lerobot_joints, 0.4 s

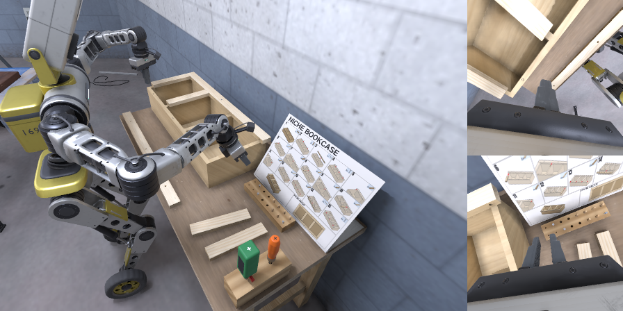R joints 87 58 -89 94 69 -65 41, 572 -310 176, 50 0 -87, 0 -100 0, 20. L joints 95 75 -77 126 102 -104 -3, 329 298 252, 0 0 -100, -82 -58 0, 0. Torso joints 362. Base. Camera 267 -936 810, 29 69 -66, 93 -38 1
{"right_j1.pos": 86.8, "right_j2.pos": 58.0, "right_j3.pos": -89.1, "right_j4.pos": 94.2, "right_j5.pos": 69.2, "right_j6.pos": -64.7, "right_j7.pos": 40.7, "right_grip.pos": 18, "left_j1.pos": 94.9, "left_j2.pos": 75.5, "left_j3.pos": -76.7, "left_j4.pos": 126.2, "left_j5.pos": 101.7, "left_j6.pos": -103.8, "left_j7.pos": -2.6, "left_grip.pos": 0, "t1.pos": 361.7, "forward.pos": 0.0, "left.pos": 0.0, "turn_left.pos": 0.0}

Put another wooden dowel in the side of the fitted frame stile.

{"right_j1.pos": 79.2, "right_j2.pos": 59.4, "right_j3.pos": -88.1, "right_j4.pos": 77.5, "right_j5.pos": 75.0, "right_j6.pos": -53.4, "right_j7.pos": 22.7, "right_grip.pos": 18, "left_j1.pos": 94.9, "left_j2.pos": 75.5, "left_j3.pos": -76.7, "left_j4.pos": 126.2, "left_j5.pos": 101.7, "left_j6.pos": -103.8, "left_j7.pos": -2.6, "left_grip.pos": 0, "t1.pos": 361.7, "forward.pos": 0.1, "left.pos": 0.0, "turn_left.pos": 0.0}
